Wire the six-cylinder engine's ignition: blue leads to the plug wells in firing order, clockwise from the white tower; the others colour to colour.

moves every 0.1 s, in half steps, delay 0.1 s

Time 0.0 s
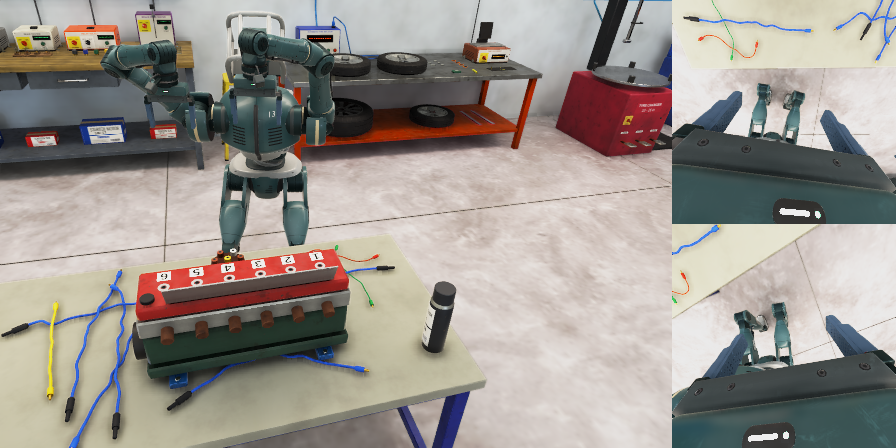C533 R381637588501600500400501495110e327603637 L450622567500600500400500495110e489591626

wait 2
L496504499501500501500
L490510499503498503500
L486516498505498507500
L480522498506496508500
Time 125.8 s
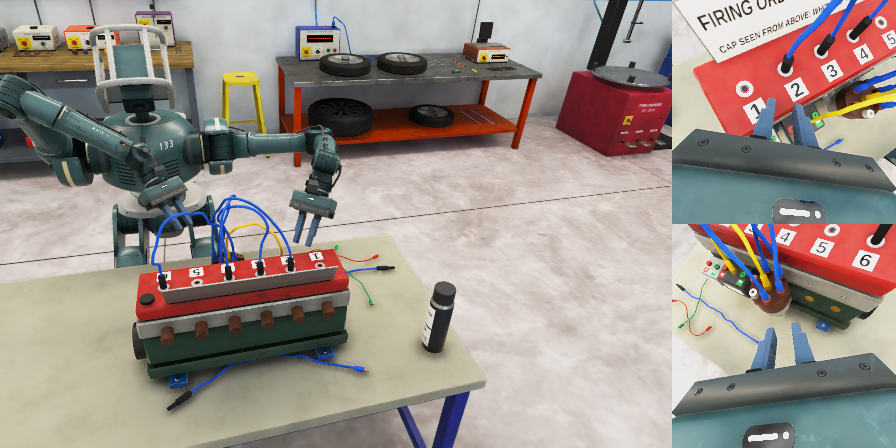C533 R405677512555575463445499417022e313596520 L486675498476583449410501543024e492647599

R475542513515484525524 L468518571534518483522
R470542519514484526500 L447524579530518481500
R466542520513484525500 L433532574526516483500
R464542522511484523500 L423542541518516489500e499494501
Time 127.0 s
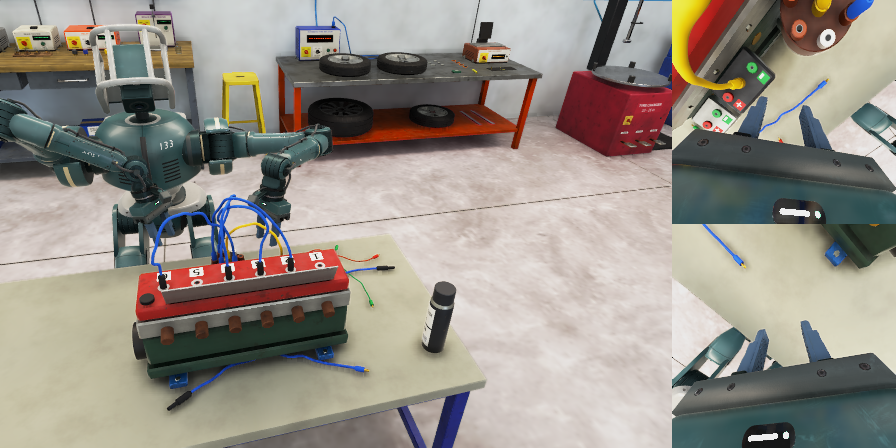C533 R387695522524597491468499405046e311605510 L459690519487598484426501567046e492646597

hold
hold
hold
B500502500
B499504500
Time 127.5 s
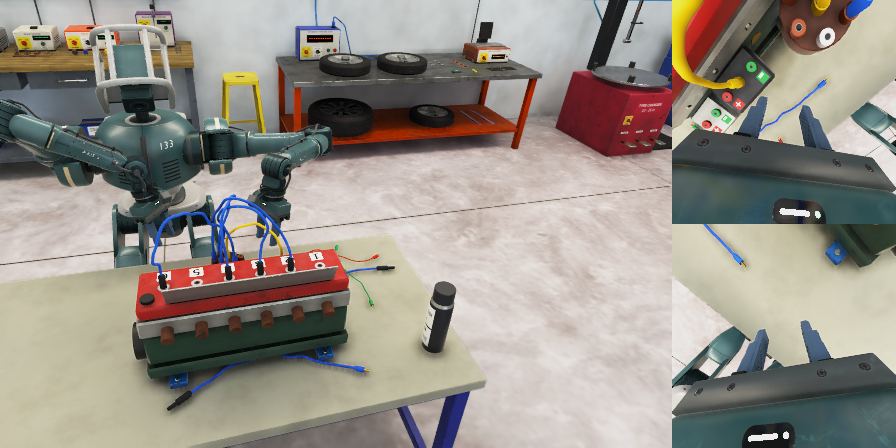C533 R387695522524597492468500405046e311606510 L459690519487598484426501567046e492646597

B498508500
B496511500
B496514500
B495517500
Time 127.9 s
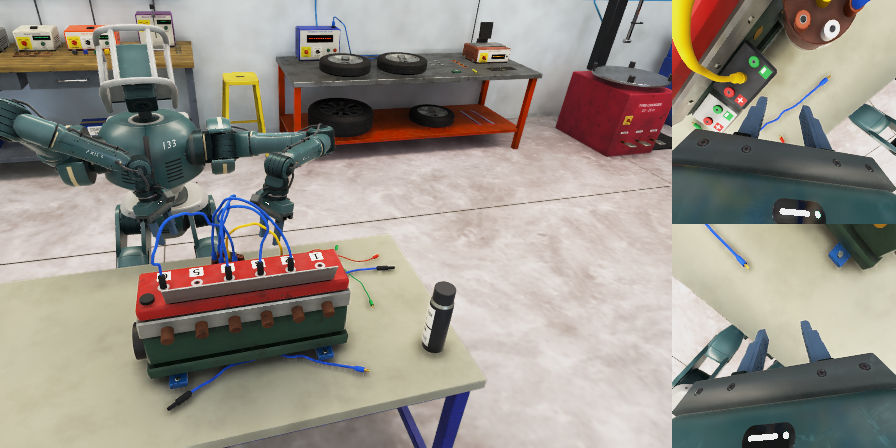C533 R390695524524597492468500405046e314606512 L463690521487598484426501567046e496646599

B494521500
B493524500
B493526500
B492528500
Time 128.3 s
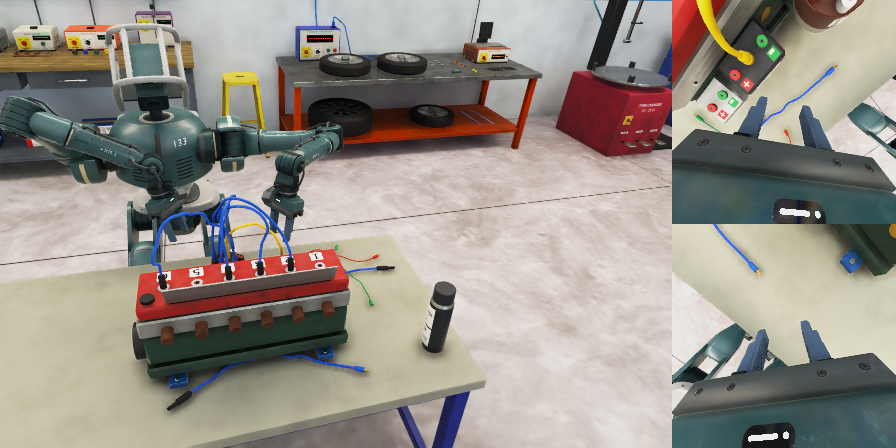C533 R398695529524597492468500405046e323606518 L470690525487598484426501567046e504646605

B492530500
B491533499
B490535499
B490537500
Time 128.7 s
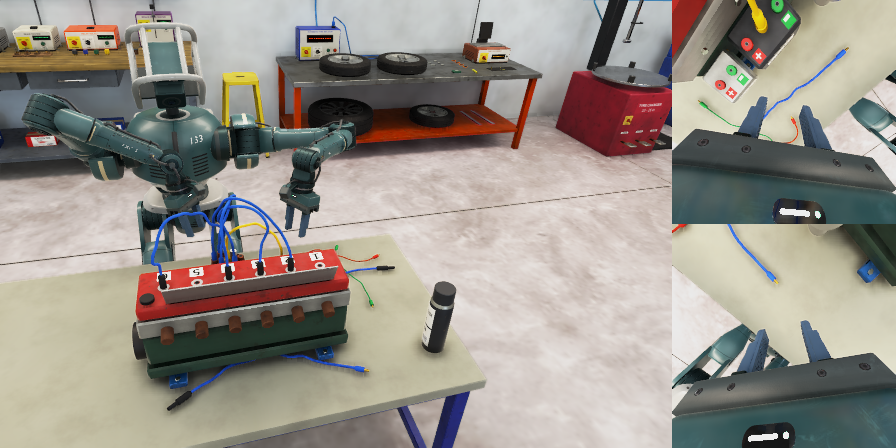C533 R409695536524597492468500405046e334606525 L482690532487598484426501567046e516646612

B489538500
B489539500
B489540500
B489541500
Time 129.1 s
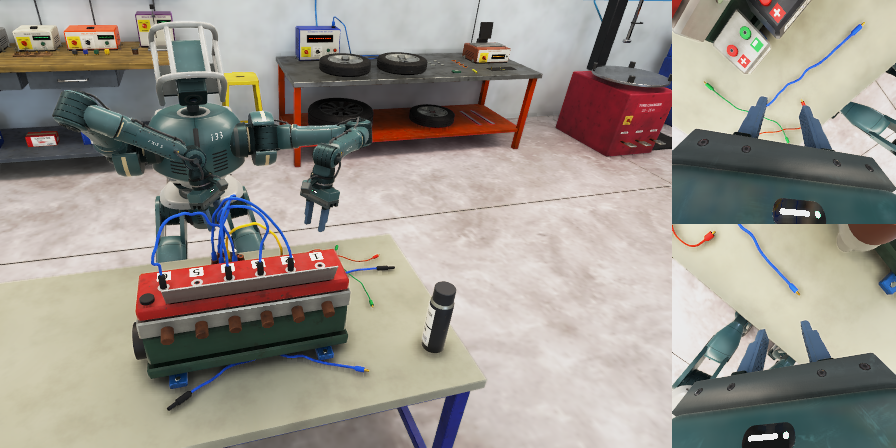C533 R423695545524597491468500405046e349605534 L496690541487598484426501567046e530646621

B488541499
B488541499
B488541500
B489541500
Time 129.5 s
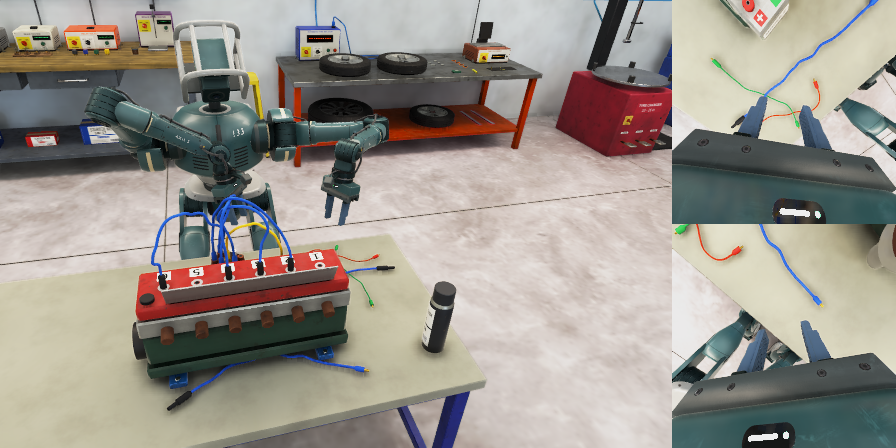C533 R438695554524597491467500405046e363605543 L510690550487598484426501568046e545646630

B489540500
B489539500
B489538500
B490537500
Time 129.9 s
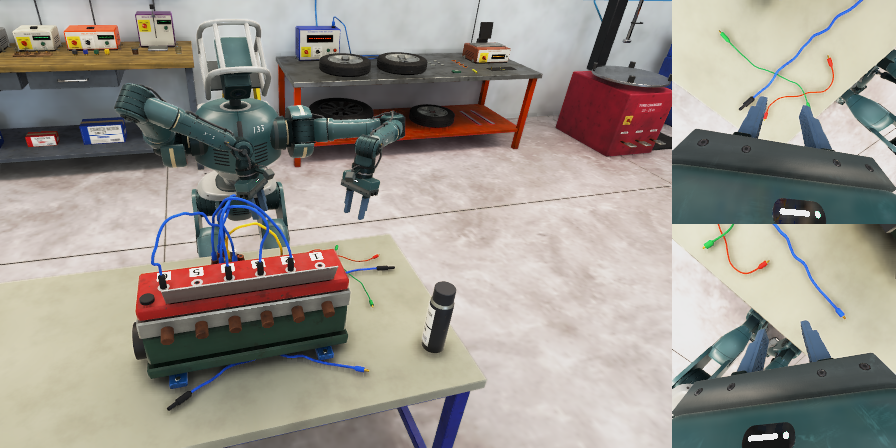C533 R453695564524597491467500405046e378605552 L525690560487598484426501568046e560646639

B490536500
B491534500
B491531499
B492529499
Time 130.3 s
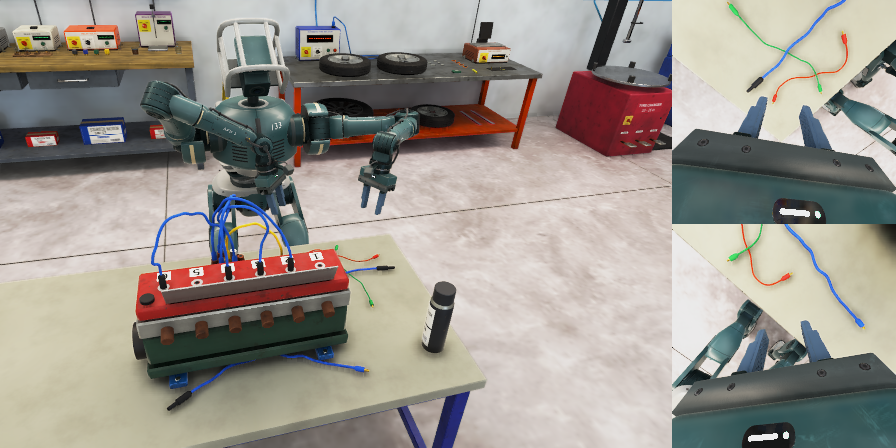C533 R466695572524597491467500405046e390605560 L538690568487598484426501568046e572646646

B492527500
B493524500
B494521500
B495518500
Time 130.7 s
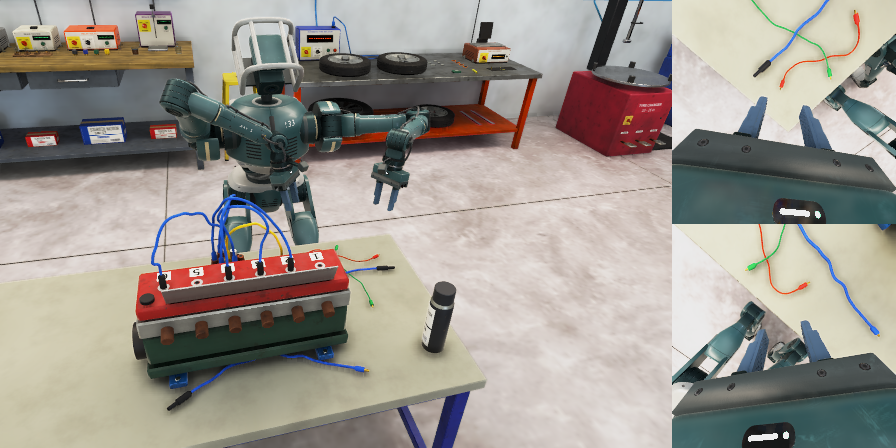C533 R475695578524597491467500405046e399605566 L548690573487598484426501568046e581646652

B496515500
B497512500
B498509500
B498505500
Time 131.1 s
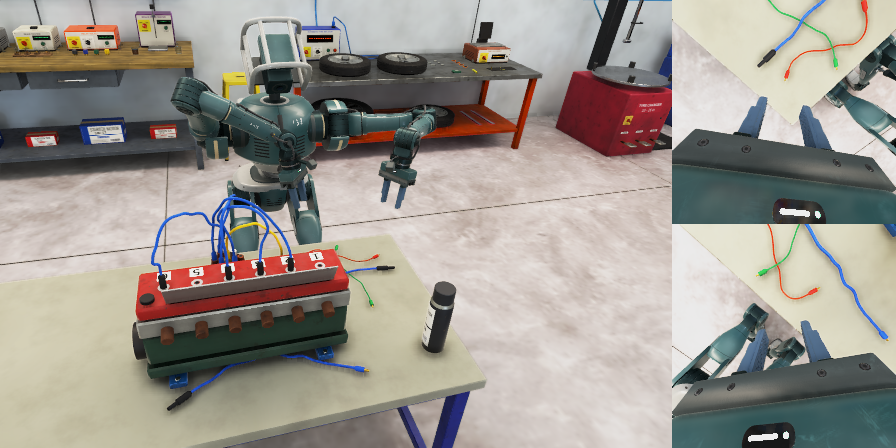C533 R480695581524597491467500405046e404605569 L553690576487598484426501568046e586646655

hold
hold
hold
hold
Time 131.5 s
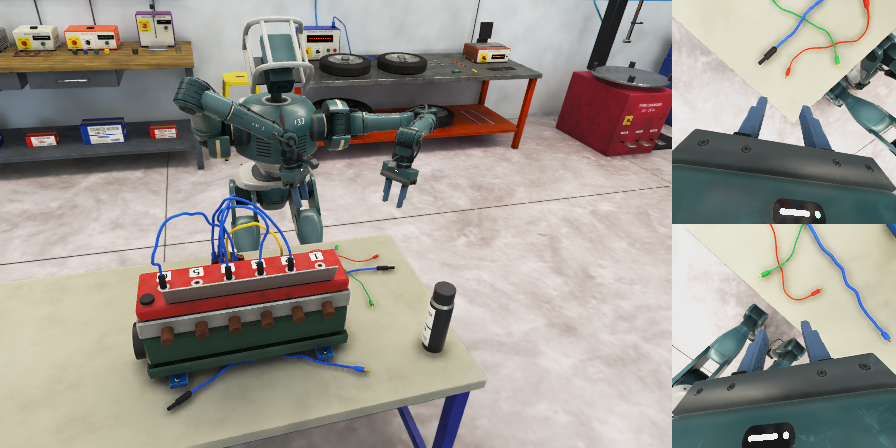C533 R481695581524597491467500405046e404605569 L553690577487598484426501568046e586646655

hold
R488510489502496507500 L498510496505504494500
R475520474505490515500 L497522489512510489500
R461530457508486524500 L495534482518516484500
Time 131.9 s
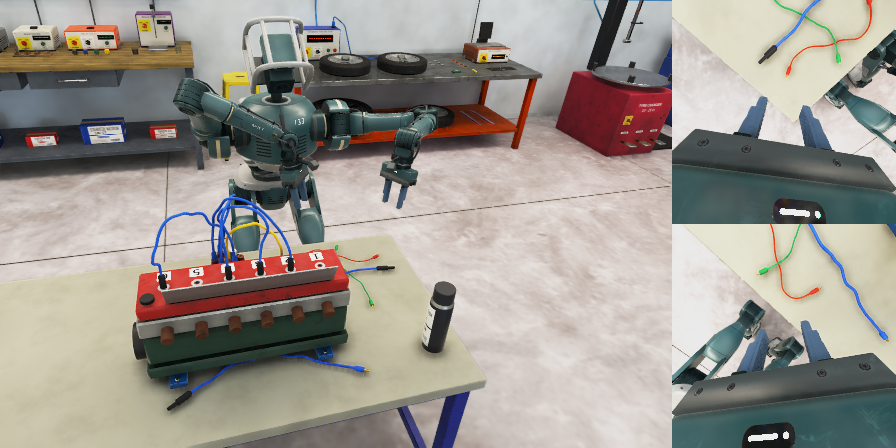C533 R479697579519598493470499404046e403608567 L553692576490599489429501570046e586645652

R452534449509482529500 L496538478519520479500
R448534445507480534500 L496542475521522476500
R446534443505480534500e508528483 L496540475520522475500
R445534442505482534500e512522487 L496540475520522475500
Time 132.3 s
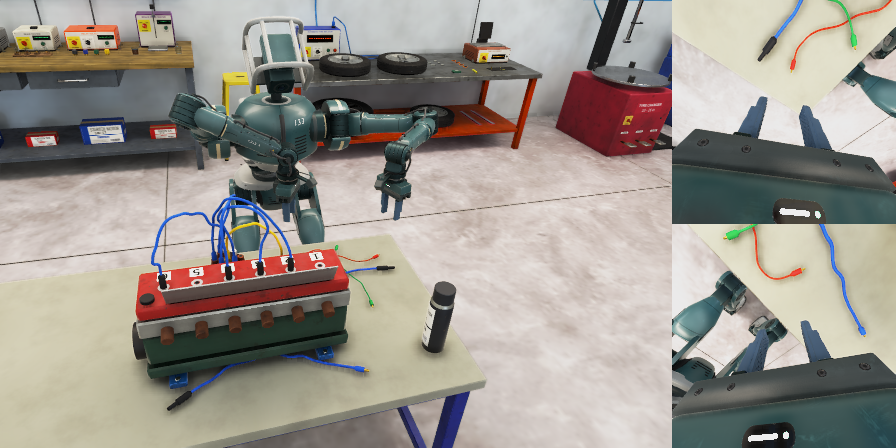C533 R468704568497600500483500401046e402616562 L552701571506600504440501580046e582643636

R445532442503480535500e516522488 L496536475518522474500
R444532439502480534500e521524489 L496538472517520472500
R446532438502480534500 L497536473515522471500
R446530438499480534500 L497536473515522471500
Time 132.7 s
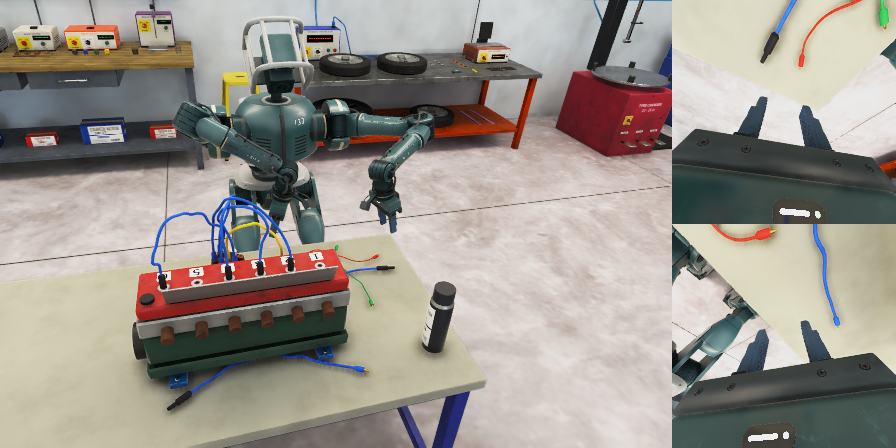C533 R456711555473596501497500400046e406621559 L551708566526596513453500588046e575642621

R447528439498480536500e522534488 L496534472514522470500
R447528439496480534500e513546482 L497534470511522470500
R449526438496480534500e506556478 L497530470511522470500
R449524438495480533500e508550483 L497528470511520470500
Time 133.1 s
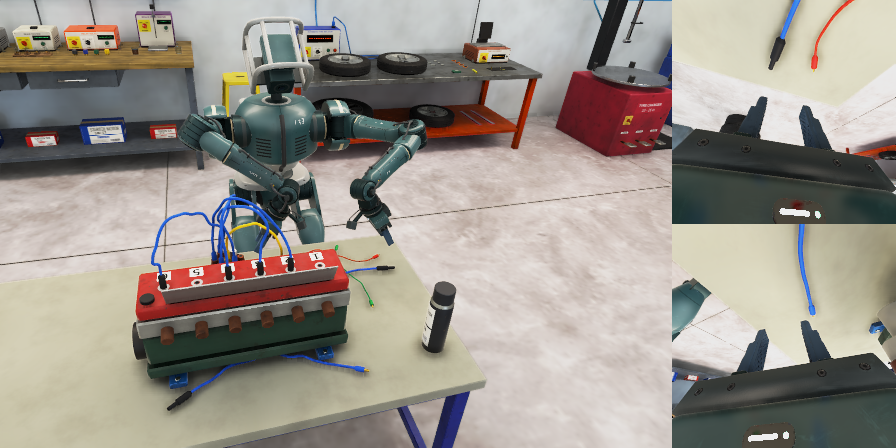C533 R445717543450587495512500401046e409630555 L551715560549586516468500595046e566644608

R450522439492482533500e508548485 L496528472510520468500
R455526443492482530500 L497532473507520471500
R461530451493484526500 L497534476504518474500
R476534467495490517500 L498538485503512484500
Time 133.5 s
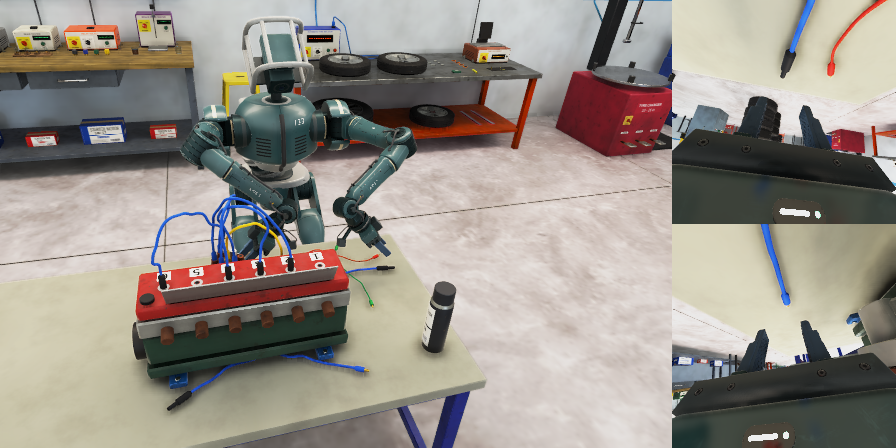C533 R435722531434573484524500403046e411638553 L550722554567573513482500598046e556648599

R491536486498496509500e508534494 L498538493e481520485
R500526497499498501500e497532494 L501526499e492510490
Re488520495 L500510500499500499500
R500502500
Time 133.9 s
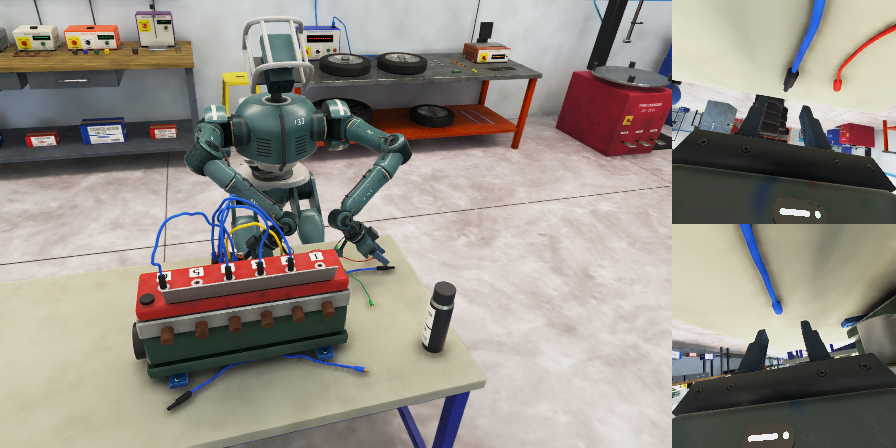C533 R433727529432571482526500403046e411644552 L550727554570571512484500599046e554650596

hold
hold
hold
R493510502500502500479 L500514500500500503481
R489522503500506500500 L499526501500498503500
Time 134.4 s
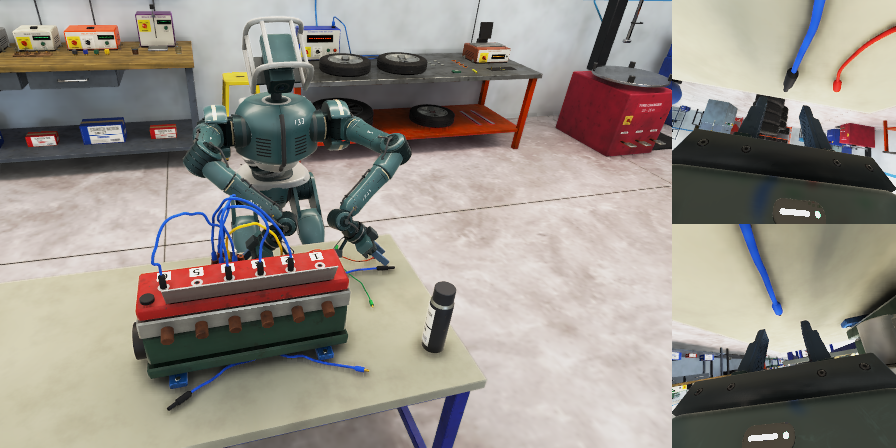C533 R433728530432571482525500403046e411645552 L550728554570571511484500599044e554651596

R489532503 L499536501
R494532503 L497536500
R499530501 L500530500
R500524500 L500524500
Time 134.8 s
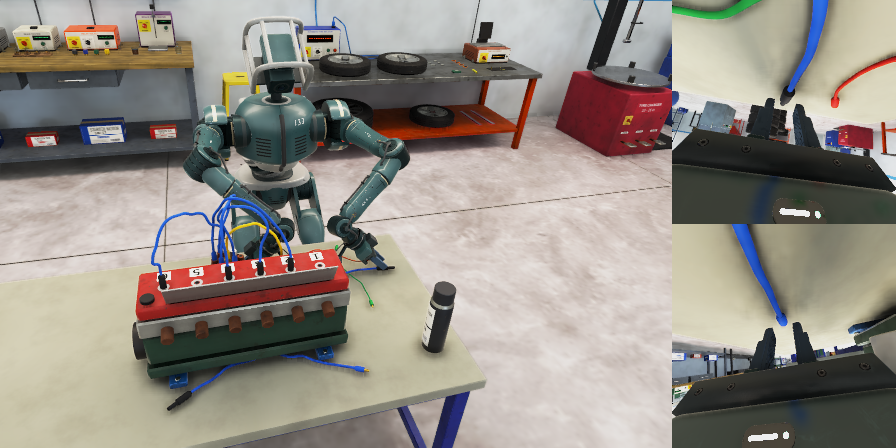C533 R432734530431571483523500403025e411650551 L550735554569571512483500599027e553655595

R500516500 L500516500
R500510500500502500500 L500512500
hold
R500502500 L500502500
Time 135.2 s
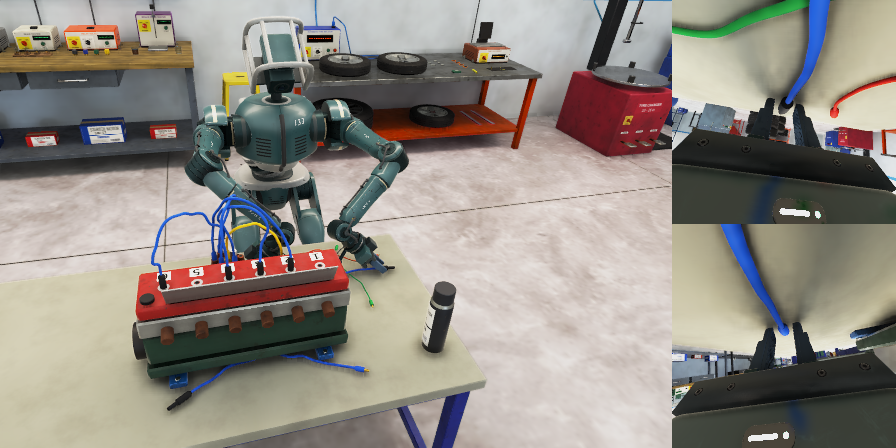C533 R432737530431571484522500403025e412652551 L550737554569571512483500599027e552657595

hold
R500500500500500500475 L500500500500500500473
hold
hold
hold
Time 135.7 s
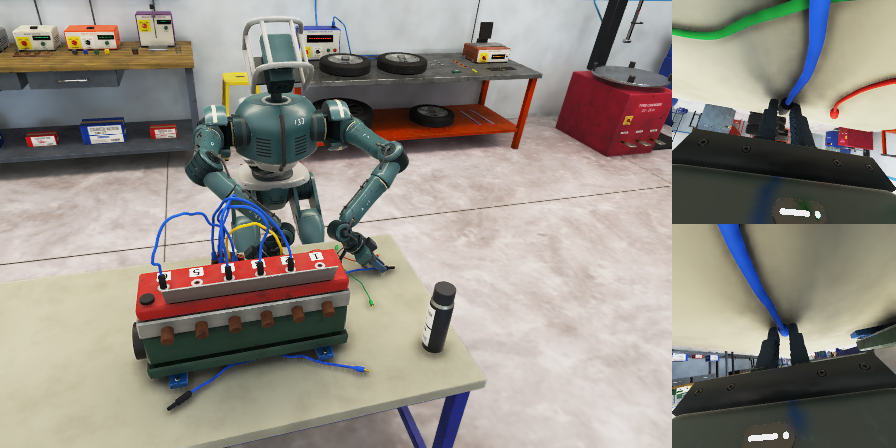C533 R432737530431571484522500403012e412652551 L550737554569571512483500599014e552657595

hold
hold
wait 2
R504476501502500491500 L494476500498500509500
R507450504505500483500 L489450498497498519500
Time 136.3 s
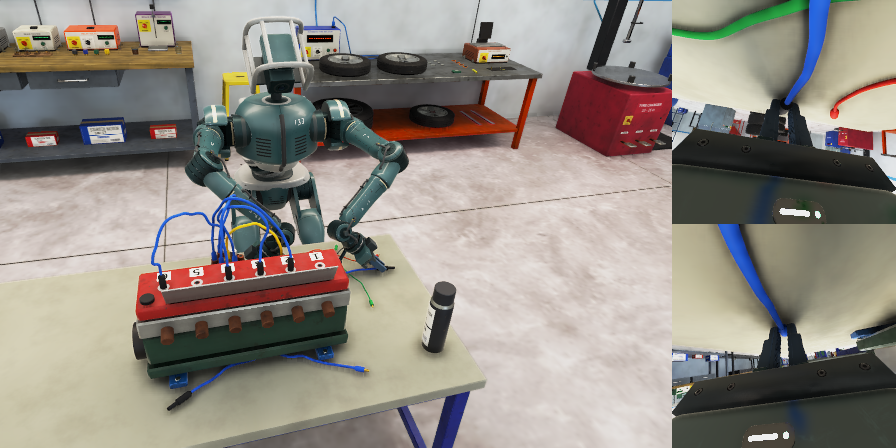C533 R432737530431571484522500403011e411650551 L550737554569571512483500599013e553656596

R501426511506508473500e435438501 L481428491494492527500
R490418520506516470500e418432507 L478426486493486532500
R481414524507520468500e404436513 L476424481492480533500e519460520
R477414525506522470500e402448519 L476426479492478533500
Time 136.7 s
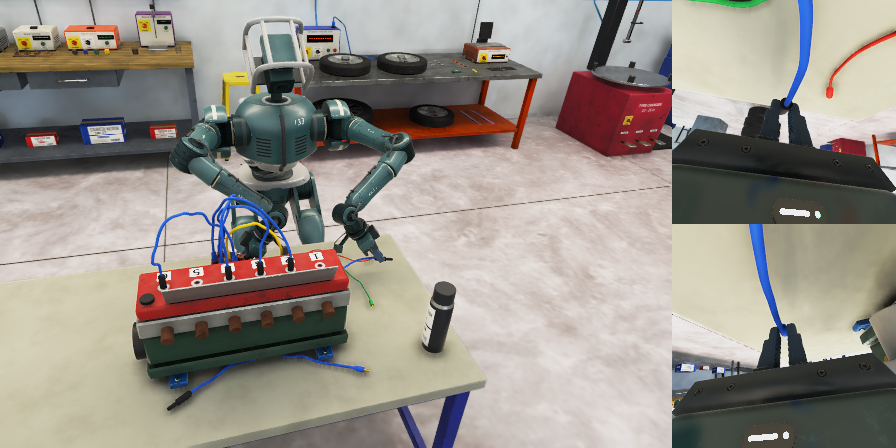C533 R431722533446583491516499401011e394637553 L546723552553584513476500597013e559647601

R474416525506524470500e401456526 L475428477490478532500
R474420525503524470500 L475430477489478530500
R477424522500524470500 L473430473487476529500
R478430518500524470500 L471432469487476529500
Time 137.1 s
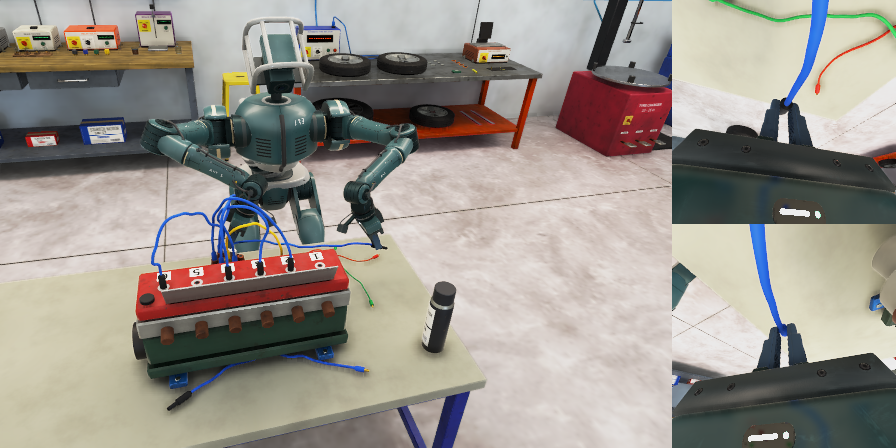C533 R426704538465594500499499400011e374630559 L540708547530594513461500592013e561642604

R482438514500524470500 L467436465486476528500
R488444511497524470500 L465438461484476526500
R492450506496524469500 L462438455482476526500e490482493
R496454502496524469500 L461438451482474526500e487480494
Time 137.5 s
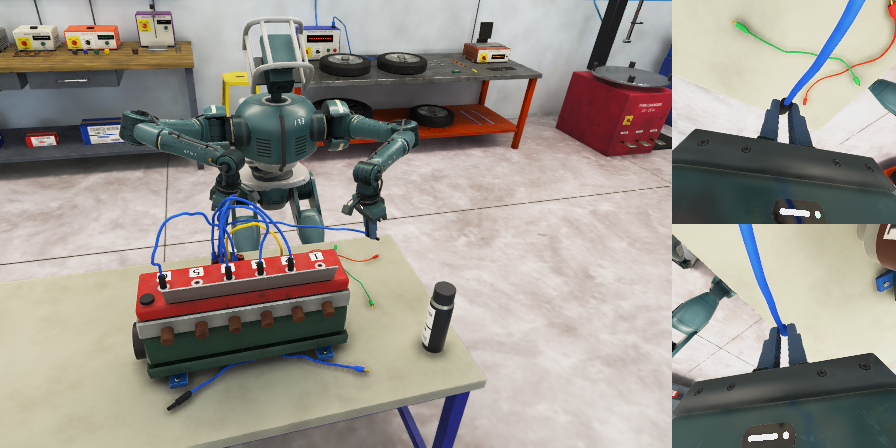C533 R423691541486599502482499402011e359629567 L533695539509599506445500584013e560640603

R501460496493524469500 L456438447480474525500
R505468494491524471500 L455442446479474524500
R508474491490524469500 L455444443477476522500
R509478487489524471500 L453446439478476521500
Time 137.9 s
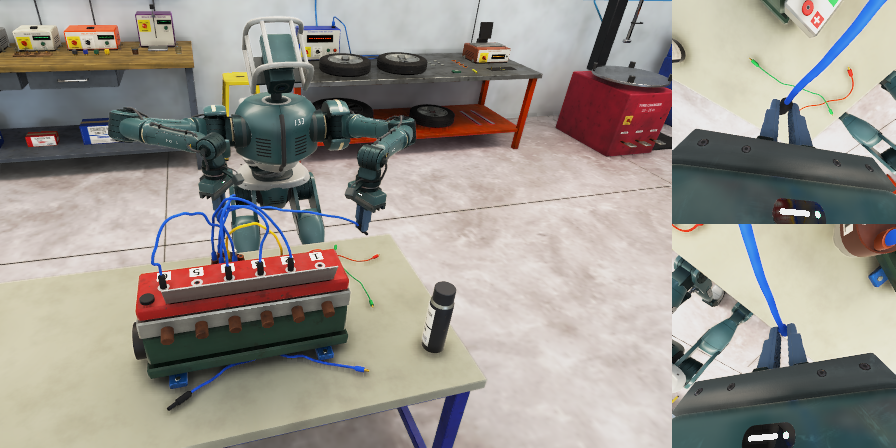C533 R423684540508600497465500406011e349632574 L524682528491599492431500572013e557637601

R510480482487524472500e465512527 L453450436478474521500
R510480480486524471500e467514527 L454454434477474520500
R510482477486524471500e469518526 L458458436474474517500
R508482473484524472500e473516524 L458464436472474516500
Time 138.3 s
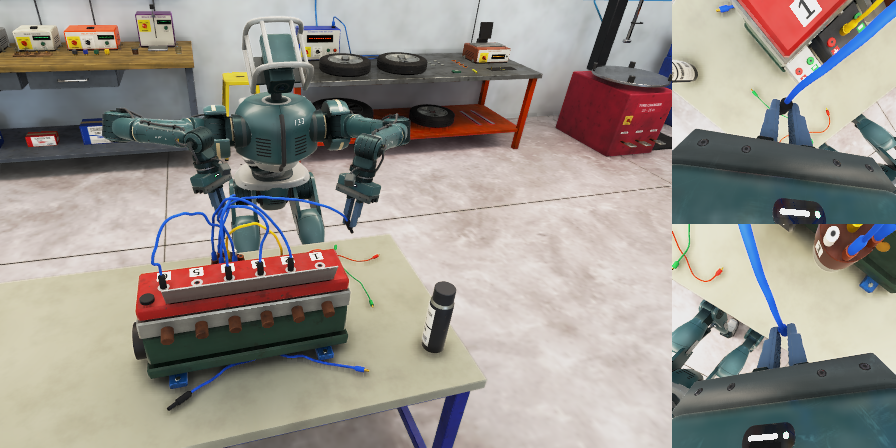C533 R425679537527595484449500414011e343635579 L515672515481595474419499558013e551635598

R508484467482524473500 L461472435472474516500
R509484463480524474500 L464478432472474516500
R511488458479524476500 L467486432472474513500e478500486
R512490451480524477500 L470492432472474513500e478498488
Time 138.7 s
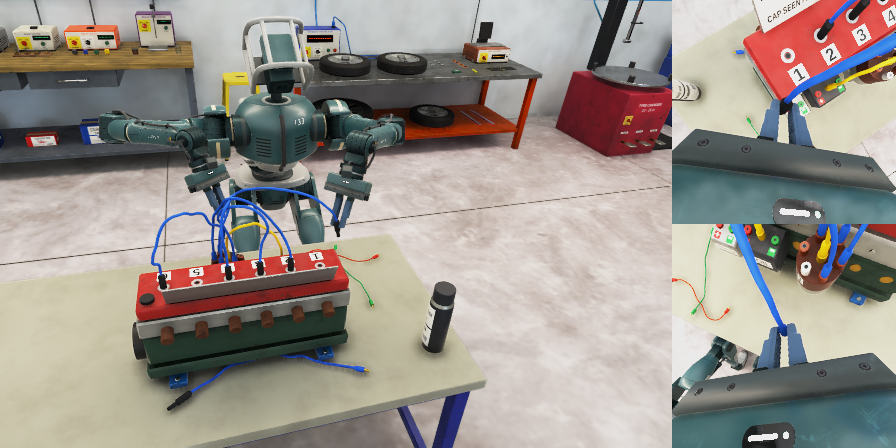C533 R427676530539585466435500424011e339638583 L507666502478585453409500542013e546635595

R520496440479524478500 L471498431471472511500e475504486
R529502426481522480500 L472504432474474508500
R541514424485514487500 L479512449482484505500
R547522432491506492500 L491514468490492502500
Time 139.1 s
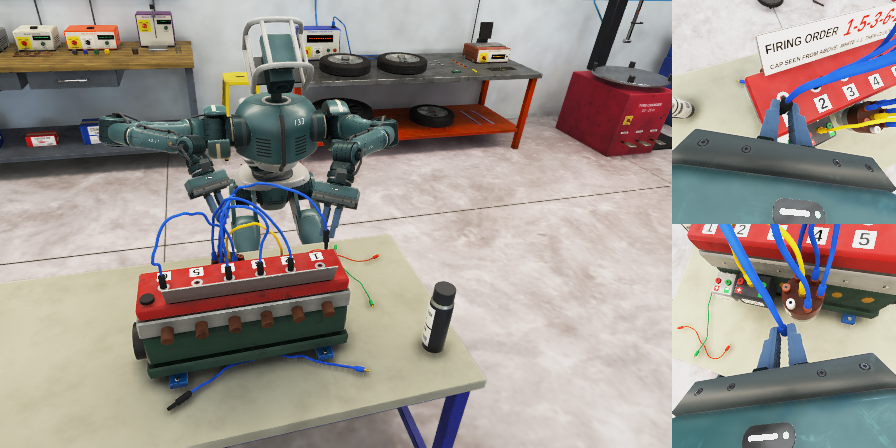C533 R431676516544573448424500436011e342639579 L501666488483573434403500525013e540637591

R544522448 L498512485
R529516464 L498508490
R515508481 L498504496
R507504493
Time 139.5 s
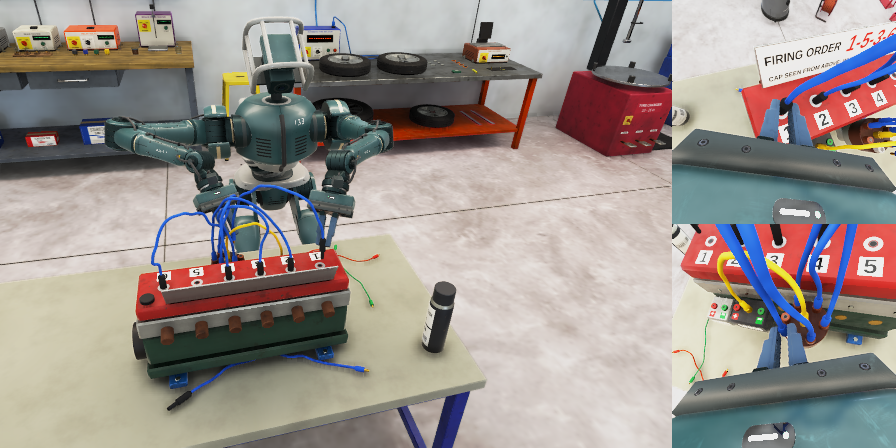C533 R438680506545571446423500437011e348638572 L500668484484572432403500523013e538638590

hold
hold
hold
R494506500 L497506497
R492510500500500497500 L494512495499500501500
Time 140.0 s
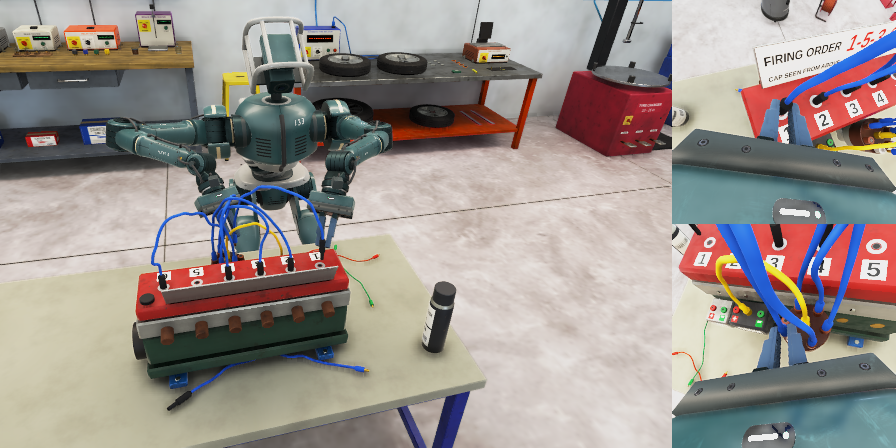C533 R439680506545571446423500437011e349638572 L500669484484572432403500523013e538638590

R492514500 L494518495
R494514500e497500503 L497516497
R497512500499502499500 L499514499
R500510500 L499510499
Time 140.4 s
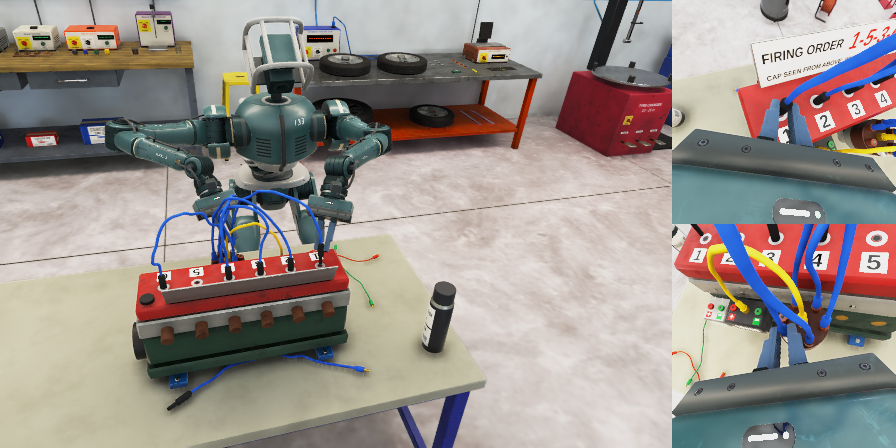C533 R437683506545570445423501437011e347639573 L499672483483571432403499523013e538640589

R500510500500500500500 L500510500501500501500
R499510499 L500510500
R499512499501500501500 L500516500503500500500
R499518499503500503500 L499520499
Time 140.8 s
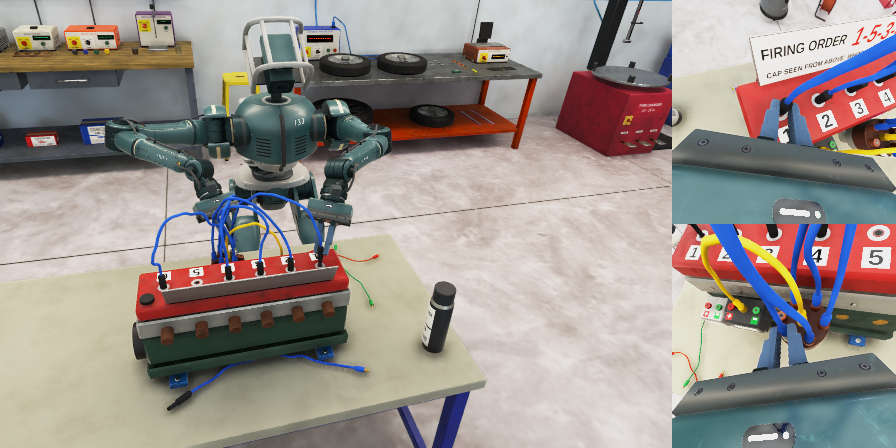C533 R437684506546570445422501437011e347639573 L499673483483571432403499523013e538641589

L499522499
R501512499
L500522497
hold
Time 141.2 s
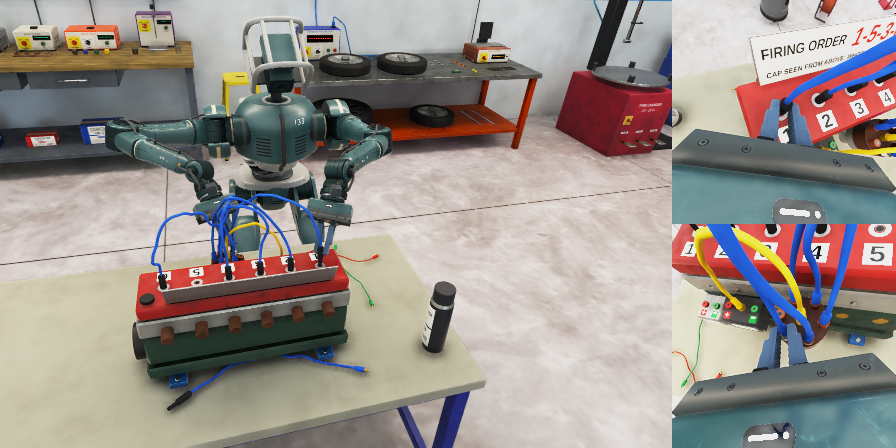C533 R437686506545570445422500437011e347639573 L499676483483572432403499523013e538642589

hold
R501510499 L499506499
R500514500504500501500 L499514499
R500518500 L500524497503500500500
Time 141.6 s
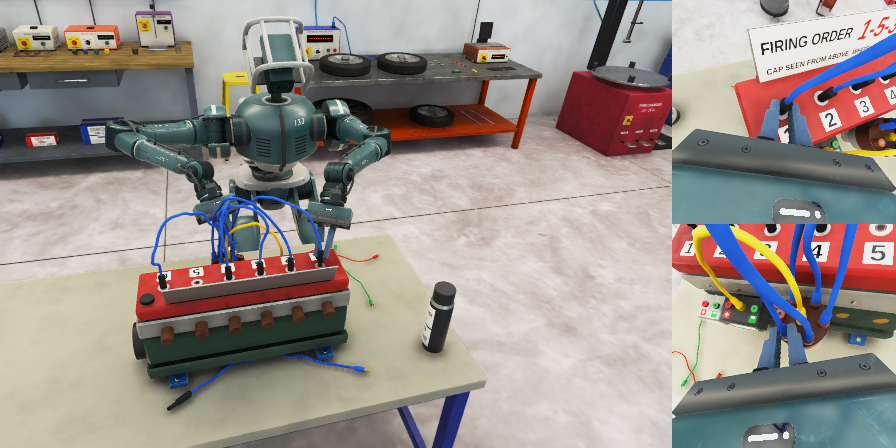C533 R437686506545570445422500437011e347640573 L499676483483572433403499523013e538642589

R500524497506500503500 L500528497506500500500
R500528497507500504500 L500532497
R500532497 L500534497508500500500
R500536497506502505500 L500536494508500500500
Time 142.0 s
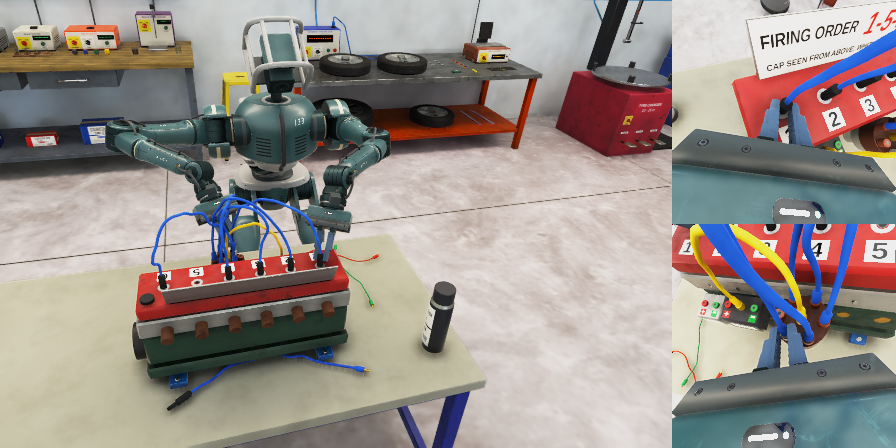C533 R437686506545571446422501437011e348640572 L499679483483573433403499523013e537644588

R500538497 L500544494510500498500
R498540496509500505500 L500554494511500499500
R498544496 L500562494
R498546496 L500566494
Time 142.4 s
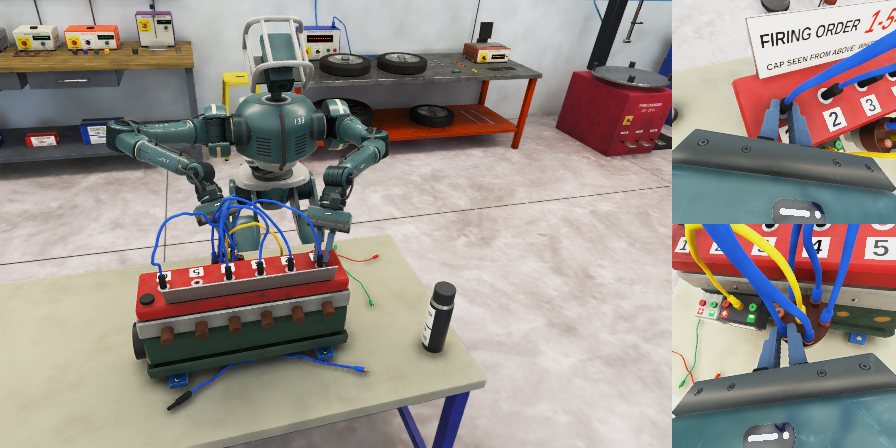C533 R437687506545571446422500437011e348640572 L499679483483573433403499523013e536645588

hold
hold
R500536497507500504500 L500552497511500499500e493506496
R500526497506500503500 L500536497506500500500
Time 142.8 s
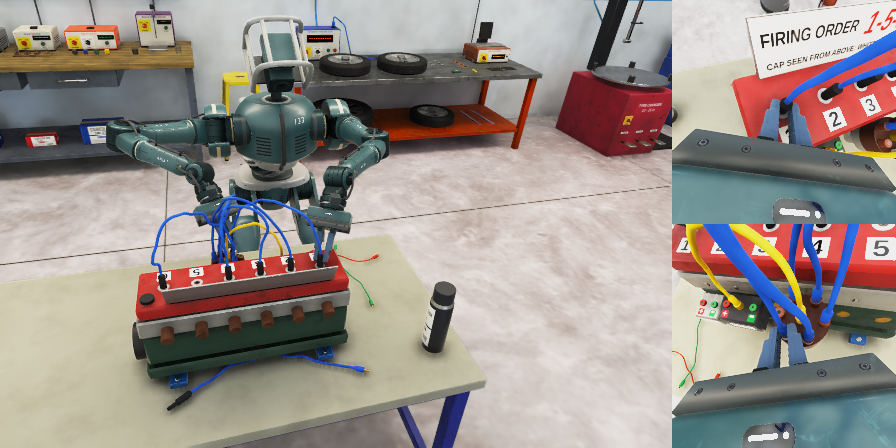C533 R437687506545570445422500437011e348641572 L499679483483572433403499523013e537644588

R501518499504500501500 L499524499504500501500
R501510499503500500500 L500514500501500501500
R501504499 L499506499
R501500499500500500500 L499500499499500501500
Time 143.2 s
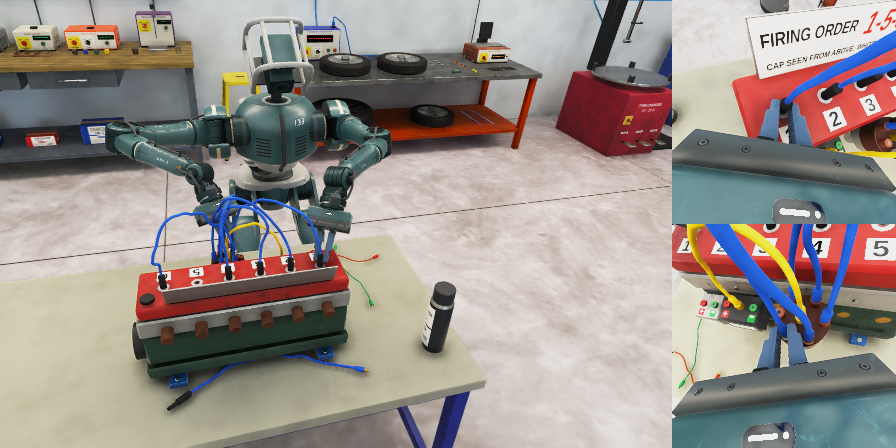C533 R437687506545570445422501437011e347641573 L499679483483571432403499523013e538643589

R503496500 L500496500
R503494500499500499500 L500494500
L500492500
hold
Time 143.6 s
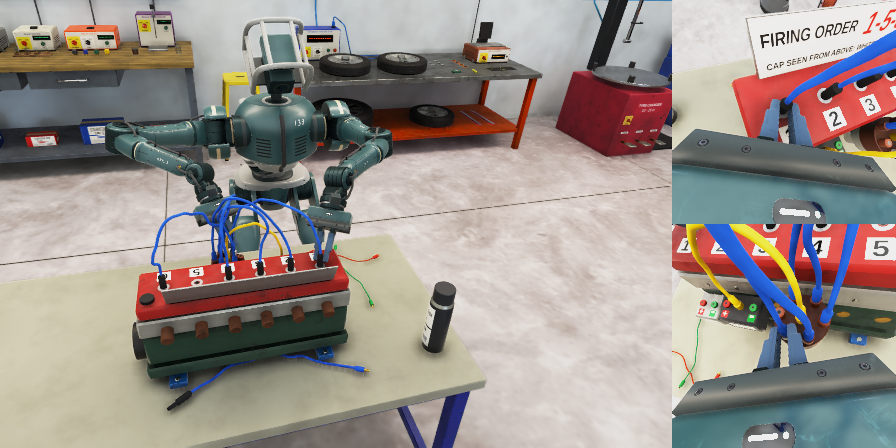C533 R437687506545570445422500437011e347641573 L499679483483572432403499523013e539643589

hold
R500498500500500500500 L500498503500500500500
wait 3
L500498500
hold
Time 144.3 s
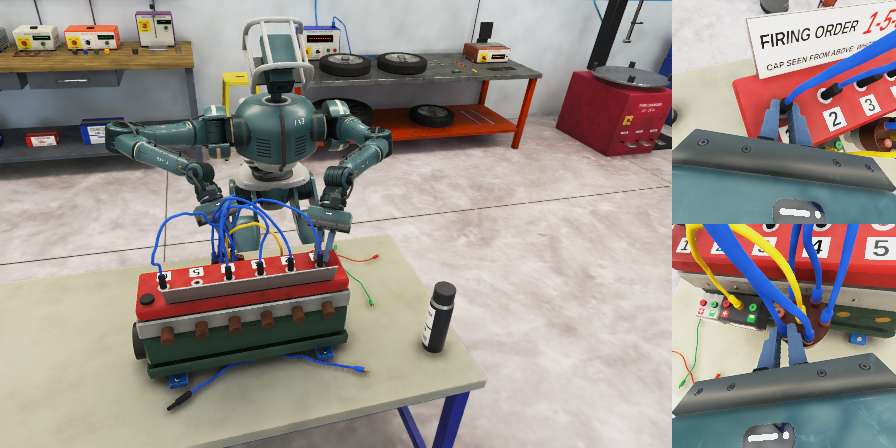C533 R437687506545571445422500437011e347641572 L499679483483572432403499523013e538643589

hold
hold
R500500500500500500511 L499498501500500500511
hold
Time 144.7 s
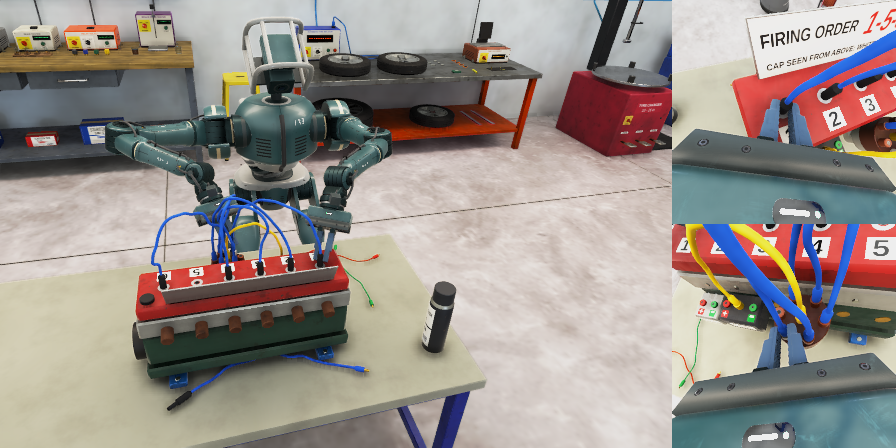C533 R437687506545571445422500437012e347641572 L499679483483572433403499523015e538643589

hold
R499502501
L503504500
hold
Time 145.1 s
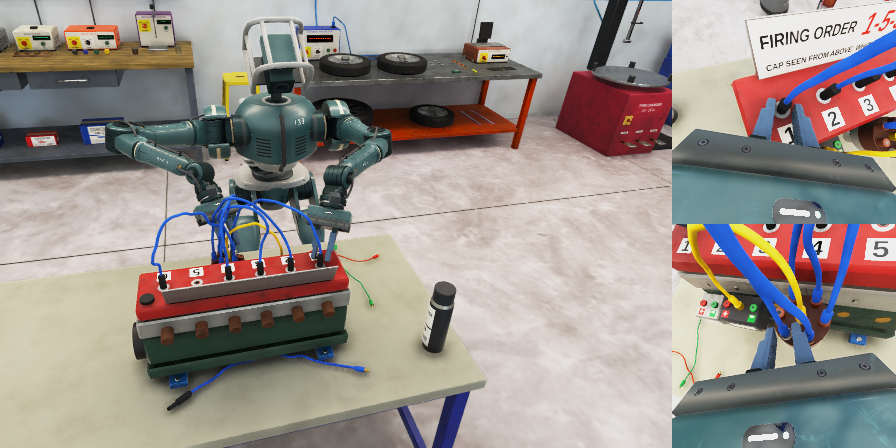C533 R437687506545571445422500437022e347641573 L499679483483572433403499523024e538643589

L500502500
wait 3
R497498503 L500500503
R487486518497500497500 L504494514497500500500
R472470537 L507488531
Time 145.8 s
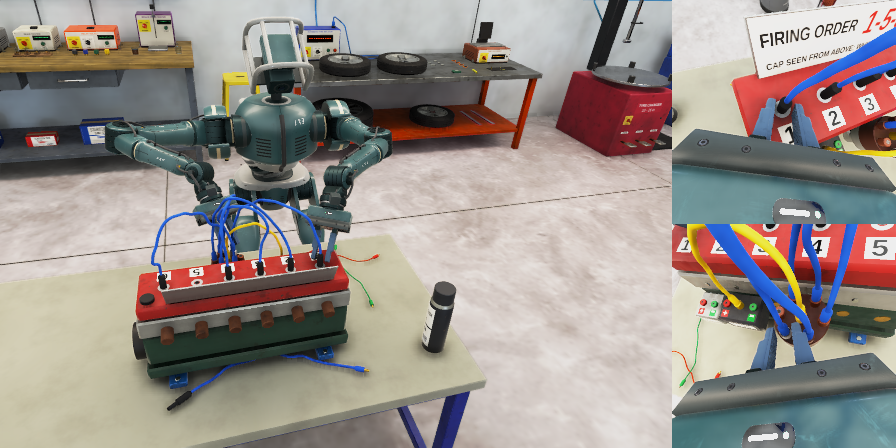C533 R436686507545570445422500437022e346641574 L499679484483572432403499523024e540642590

R455456559 L512484549497500500500
R446452572501500501500 L513486560500504500500
R454464575506506505500 L518488567507514498500
R474480568513510509500 L518492567514526496500
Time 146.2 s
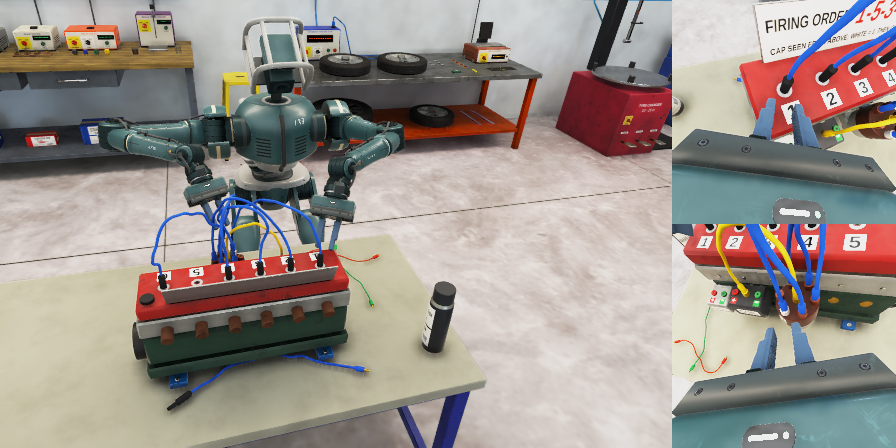C533 R427677521544571444421501438022e336644585 L502676496481572433404499527024e551639597

R496496553516512512500 L517496556515534495500e535498526
R511506539516514512500 L515498546517538493500
R519514530516514512500e532462470 L512498538515538492500
R524518524516514512500 L512500535517538491500
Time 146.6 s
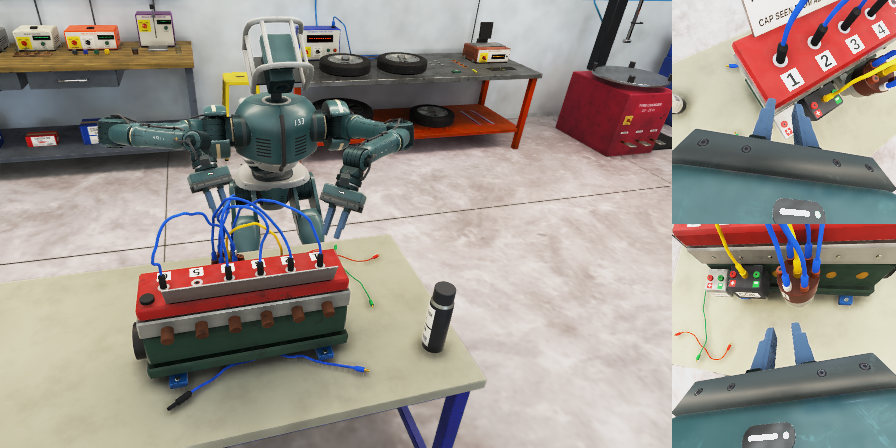C533 R428678530533580449416501446022e339639582 L505675506469580448414499550024e557640601

R525520520516514512500 L512502532517538491500
R528522520516514509524 L514502529515538489522
R528522520517514508500 L516504528514536488500
R528522520517514508500 L515506525512536487500
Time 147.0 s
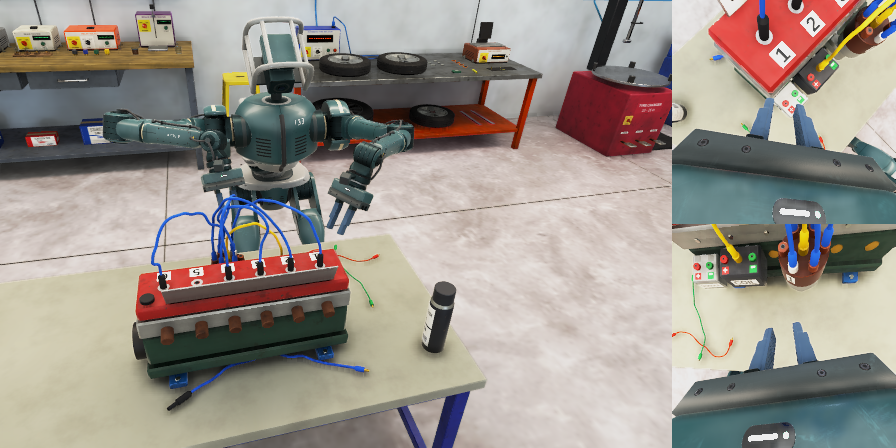C533 R434682534523587456411501455034e348633575 L508675513464587466430499571037e556641600

R529522521516512509500 L515510522511536485500
R531522520516512509500 L517512520511538485500
R529522521517514508500 L518512519511538485500
R531522522519514506500e551480476 L519514517509536484500
